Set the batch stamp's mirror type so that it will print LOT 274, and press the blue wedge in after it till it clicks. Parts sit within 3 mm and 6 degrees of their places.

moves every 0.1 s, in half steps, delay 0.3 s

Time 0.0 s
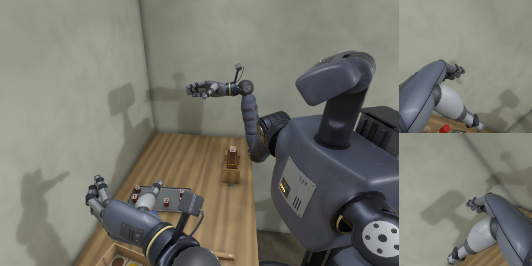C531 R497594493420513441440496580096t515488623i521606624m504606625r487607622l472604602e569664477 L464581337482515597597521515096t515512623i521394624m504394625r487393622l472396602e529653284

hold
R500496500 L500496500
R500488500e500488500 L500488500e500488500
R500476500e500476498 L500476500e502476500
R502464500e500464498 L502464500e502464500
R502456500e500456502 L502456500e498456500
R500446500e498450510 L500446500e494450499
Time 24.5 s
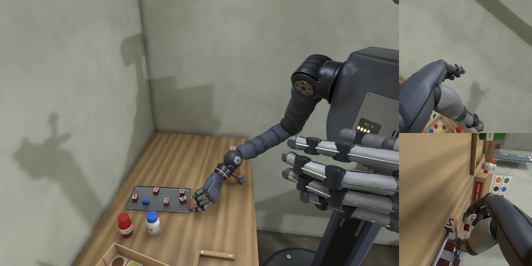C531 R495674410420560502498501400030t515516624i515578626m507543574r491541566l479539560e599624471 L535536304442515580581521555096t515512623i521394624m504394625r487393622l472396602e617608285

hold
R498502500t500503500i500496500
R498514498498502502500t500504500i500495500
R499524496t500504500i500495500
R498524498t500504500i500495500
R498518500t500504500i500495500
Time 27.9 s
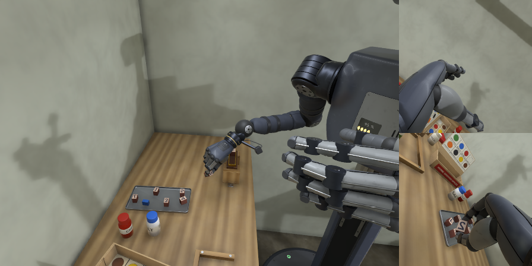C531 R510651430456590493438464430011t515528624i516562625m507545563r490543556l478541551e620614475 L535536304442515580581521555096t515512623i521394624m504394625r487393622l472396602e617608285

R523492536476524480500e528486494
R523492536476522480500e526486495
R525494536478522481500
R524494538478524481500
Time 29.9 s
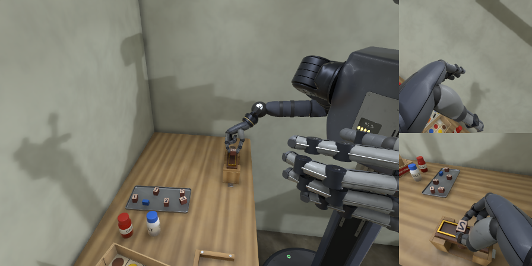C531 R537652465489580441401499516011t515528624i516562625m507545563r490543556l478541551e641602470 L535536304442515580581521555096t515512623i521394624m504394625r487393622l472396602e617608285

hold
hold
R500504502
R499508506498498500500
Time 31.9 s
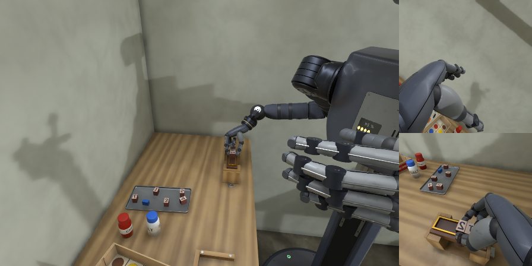C531 R537656467490580441401499515013t516526624i516564626m507545563r490543556l478541551e640604470 L535536304442515580581521555096t515512623i521394624m504394625r487393622l472396602e617608285

R463476482500512500500t500493500m500498507r500499503l501498505
R437486470500520498500m500499507r500498507l500499503
R417494461500528498500m499500506l501497504e457542501
R407498457500532498500r500500504l501498503e445568480
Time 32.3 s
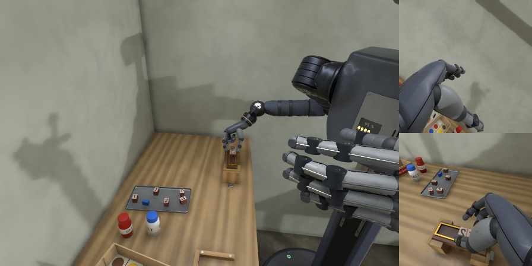C531 R534650466489580441402499518024t516520624i516572626m507544566r490542558l478541552e640602471 L535536304441515580581521555096t515512623i521394624m504394625r487393622l472396602e617608285

R407500457502536500500t499500500i499500500r500500502l501499503e436586455
R413504458502536498500m500500501r500500502e430588439
R417504459500538498500e425572449
R418506461500538498500m500500501l500500501e423554467
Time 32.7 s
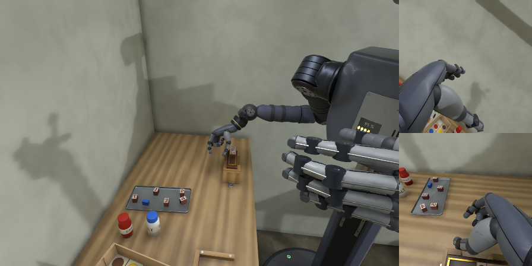C531 R516649458478580445407500537028t516517624i516576626m506543573r490541564l479538557e631610471 L535536304441515580581521555096t515512623i521394624m504394625r487393622l472396602e617608285

R418508463502538498500e421544476
R420508464502536498500e415536477
R422510464502536498500e413530478
R422512462502536498500l501501501e408524481
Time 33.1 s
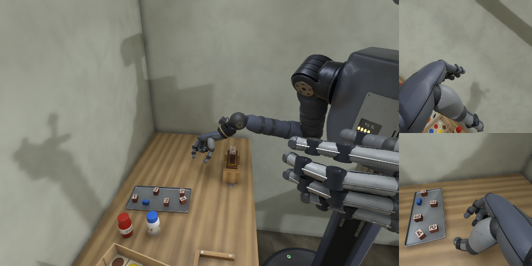C531 R498650449465581453421501561028t515517624i515576626m506543574r490540566l478538559e616626461 L535536304441515580581521555096t515512623i521394624m504394625r487393622l472396602e617608285

R422512462502538498500e404522470
R422514464502538498500e403520450
R422518464502536498500e405520428
R420520462500536498500e407514412
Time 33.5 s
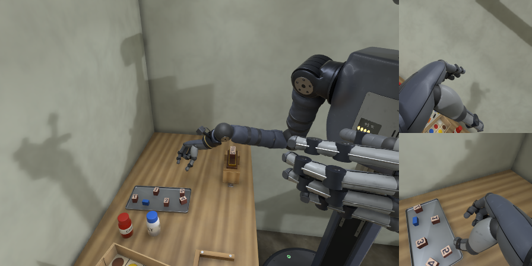C531 R480653442455582465440501580028t515517624i515576626m506543574r490541566l479539559e597632457 L535536304441515580581521555096t515512623i521394624m504394625r487393622l472396602e617608285

R419524459500536498500e405502411
R417528457502536498500e402488423
R415532458502536498500e400478424
R415536460500534500500e399466422
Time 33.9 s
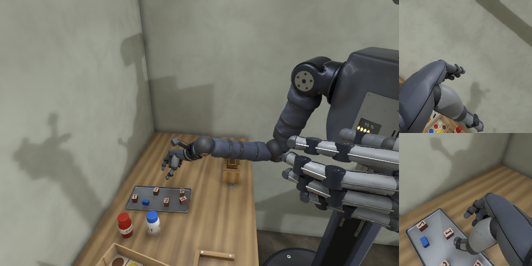C531 R463657434448583478464502593028t515517624i515576626m506543574r490541566l479539560e576636442 L535536304441515580581521555096t515512623i521394624m504394625r487393622l472396602e617608285

R419542459500532498500e400452424
R432540464500526498500
R450536475500520500500
R472526488500512500500
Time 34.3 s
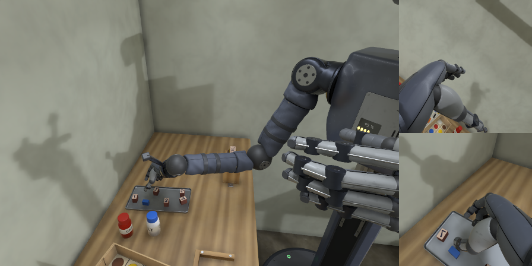C531 R444664426445583493489501599028t515517624i515576626m506543574r490541566l479539560e555632426 L535536304441515580581521555096t515512623i521394624m504394625r487393622l472396602e617608285

R489512495
R496504499
hold
hold
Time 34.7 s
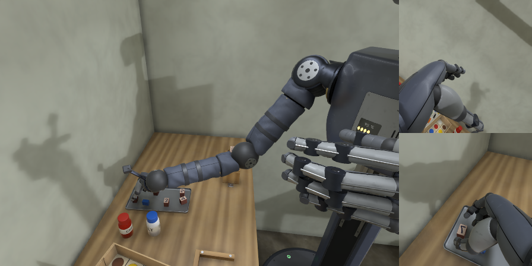C531 R435671422445584501502500600028t515517624i515576626m506543574r490541566l479539560e539622415 L535536304441515580581521555096t515512623i521394624m504394625r487393622l472396602e617608285

hold
R502514502500500498500t500505500i500494500
R501528506
R501528506t500505500i500493500
R502520502t500504500i500493500
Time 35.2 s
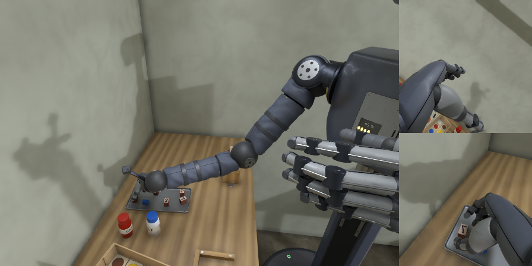C531 R434671422445584501501500600028t515517624i515576626m506543574r490540566l479539560e538621415 L535536304442515580581521555096t515512623i521394624m504394625r487393622l472396602e617608285

Rt500504500i500493500
R500504498t500504500i500493500
Rt500505500i500493500
R500500500t500505500i501493500
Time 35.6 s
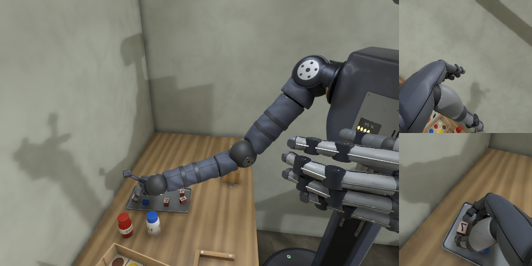C531 R434676423446584501501500600019t515522624i515569626m506543574r490540566l479539560e537620415 L535536304442515580581521555096t515512623i521394624m504394625r487393622l472396602e617608285

Rt500502500i501495499
Rt501507498i502491497m500500499r500500499l500500499
Rt501512496i502487495m500500497r500500497l500500497
Rt502515496i502487495
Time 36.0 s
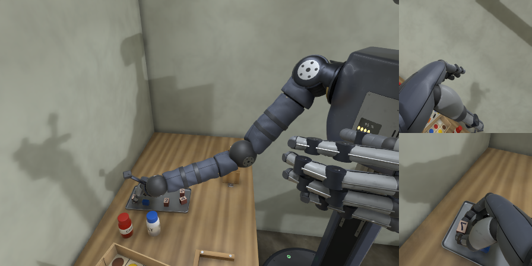C531 R434676422446584501501500600012t515526625i515563627m506543574r490541566l479539560e537620415 L535536304442515580581521555096t515512623i521394624m504394625r487393622l472396602e617608285

R500494500t502516496i502487496m500500497r500500497l501500497
R502472500m500500497r500500497l501501498
R507448504500496500500t501514497m500500497l501501498
R528436512500488500500m500500497r500500497l500500498
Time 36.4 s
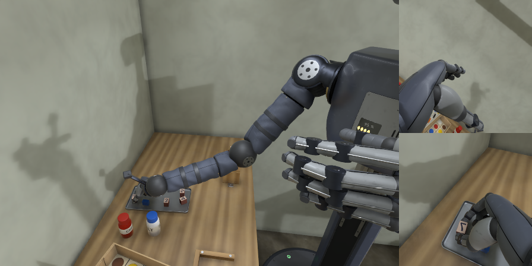C531 R434677422446584501501500600011t515526624i516561625m506544572r490540564l479539557e537620415 L535536304442515580581521555096t515512623i521394624m504394625r487393622l472396602e617608285

R549434521500480500500
R567440529500472500500t502514496m500500497r500501497l500500498
R582448537500466500500e596548575
R593458541500462500500m500500497r500501498l500501498e602540586
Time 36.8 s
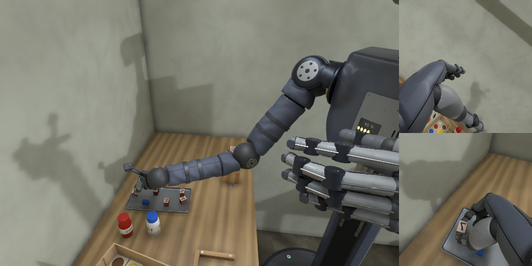C531 R437667423446584498497500600011t515527624i516561626m506544569r490540561l479540555e542624417 L535536304442515580581521555096t515512623i521394624m504394625r487393622l472396602e617608285

R595466542500460500500e603526591
R594472539500460500500m500501498r500501498l500501498e602512593
R590476538500460500500e599498596
R588480538500460500500e599484598
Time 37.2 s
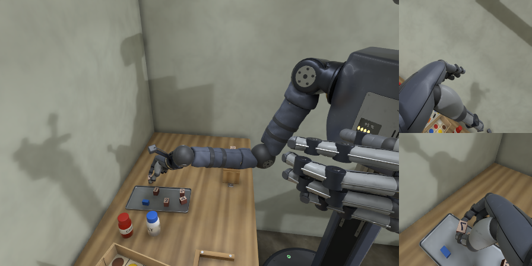C531 R454656430448584486474500597010t515527624i516561626m506544566r490541558l478540553e562634432 L535536304442515580581521555096t515512623i521394624m504394625r487393622l472396602e617608285

R588484538500462500500e599470598
R588488538500462500500e599456598
R586490536500460500500e599442596
R588490536500460500500e598424594
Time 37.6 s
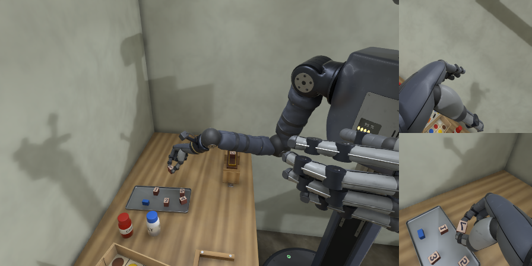C531 R474651438454584471447500585011t515527624i516561626m506545564r490542556l478541551e584635452 L535536304442515580581521555096t515512623i521394624m504394625r487393622l472396602e617608285

R590492538498460500500
R592494539498460500500
R594496539498460500500e586382573
R592498537500464500500e577386550
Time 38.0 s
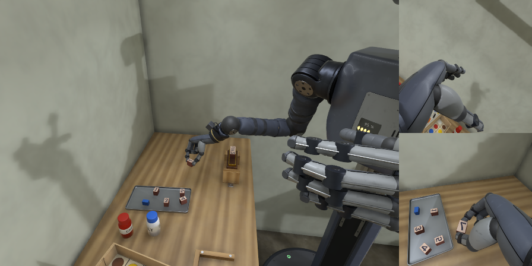C531 R493648445464584460425499566011t515527624i516561626m506545564r490542556l478541551e605622472 L535536304442515580581521555096t515512623i521394624m504394625r487393622l472396602e617608285

R584500535500468500500e566404527
R577500532498472498500e564442496
R578504534498474498500e570480462
R585506533500472500500e570500442
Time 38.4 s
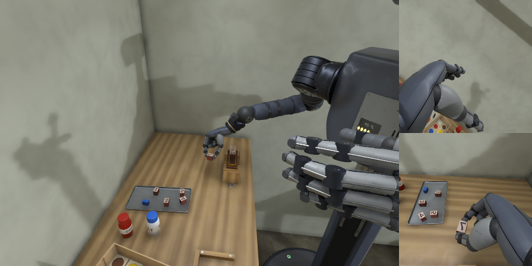C531 R513647453477584451409500542011t515527624i516561626m506545564r490542556l478541551e624599487 L535536304442515580581521555096t515512623i521394624m504394625r487393622l472396602e617608285

R570514526500476502500e551514444
R537524510e523534452
R508526500t503513497m500500499r499501500e503536468
R498518500e497520487
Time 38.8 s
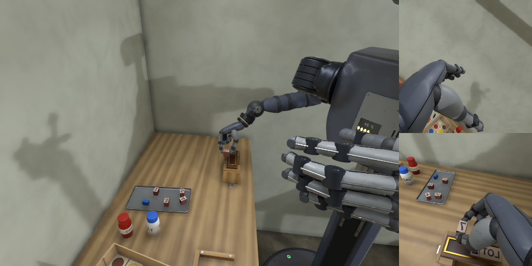C531 R531648460488584448403501523011t515527624i516561626m506545564r490542556l478541551e639591481 L535536304442515580581521555096t515512623i521394624m504394625r487393622l472396602e617608285

R498510500e496506499
Re498502502
hold
hold
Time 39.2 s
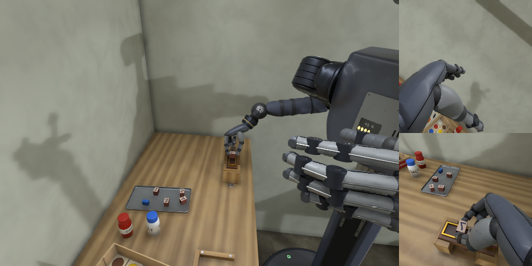C531 R536652462490584447402500518011t517527624i516561626m506545563r490543556l478541551e642597474 L535536304442515580581521555096t515512623i521394624m504394625r487393622l472396602e617608285

hold
R500502502502498500500
R502504502503494503500
R503508503503494503500
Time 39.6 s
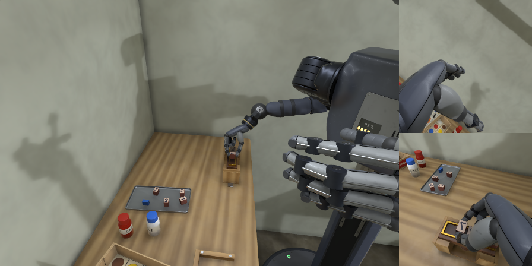C531 R536653462490584447402500518011t517527624i516561626m506545563r489543556l478541551e641597474 L535536304441515580581521555096t515512623i521394624m504394625r487393622l472396602e617608285

R502510500
R502512500
R500510502
R500508502t500514497i501486495
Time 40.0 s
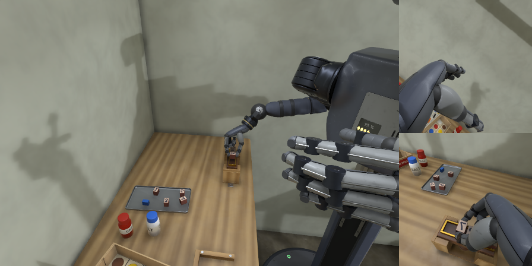C531 R536654462491585448401498514011t517527624i516561626m506545563r489543556l478541551e641597474 L535536304442515580581521555096t515512623i521394624m504394625r487393622l472396602e617608285

R501506504
hold
hold
hold
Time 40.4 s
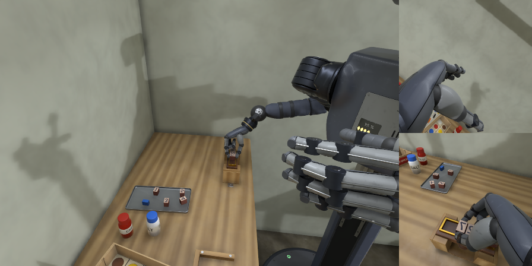C531 R536656462491585448401498514011t517527624i516561626m506545563r489543556l478541551e641598474 L535536304442515580581521555096t515512623i521394624m504394625r487393622l472396602e617608285

Rt500507498i501493498
Rt500499500i500499500
R500498500t500498500i500501500
R500494500t500497500i500503500
R500482500t500497500i500504500
R498468498500498500500t500493500i500510500m500500502r500499502l500499501e503502495
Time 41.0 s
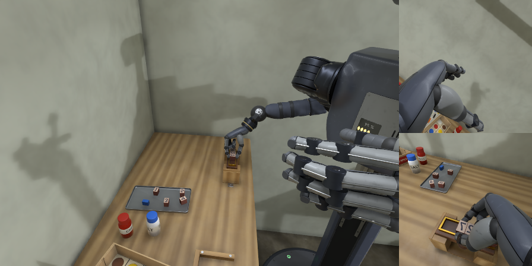C531 R536656463491585448401498514013t516525625i515562626m506545563r489543556l478541551e641598474 L535536304442515580581521555096t515512623i521394624m504394625r487393622l472396602e617608285

R483468486502494500500t499492500i499512500m500497504r500499504l501498505e490520492
R464476469502490500500t499495500m500499507l500499504e470528508
R438486449504484501500m500500506r500499506l501499503
R418498435506478499500m500500506l500500502
